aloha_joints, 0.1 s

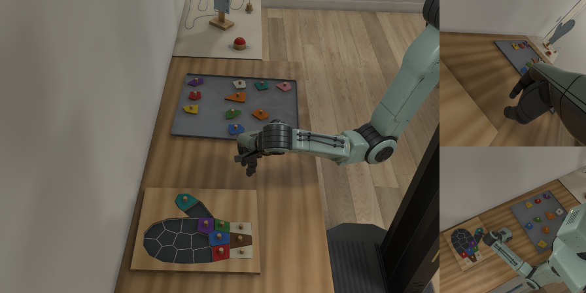R joints -23 10 107 -42 -112 75, 541 55 69, 1 -2 -100, 35 -94 2, 11, tips 19 35 149, 21 77 150, 8 52 90, -13 49 79. Torso joints 706. Base. Camera 586 976 1046, 3 -72 -70, -100 -5 1
[-0.400, 0.177, 1.860, -0.730, -1.953, 1.302, 0.09, 0.019, 0.035, 0.149, 0.021, 0.077, 0.150, 0.008, 0.052, 0.090, -0.013, 0.049, 0.079, 0.706, 0.000, 0.000, 0.000]

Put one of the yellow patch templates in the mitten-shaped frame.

[-0.312, 0.075, 1.988, -0.729, -1.924, 1.223, 0.09, 0.019, 0.034, 0.149, 0.021, 0.077, 0.150, 0.008, 0.052, 0.089, -0.013, 0.049, 0.079, 0.706, 0.000, 0.000, 0.000]
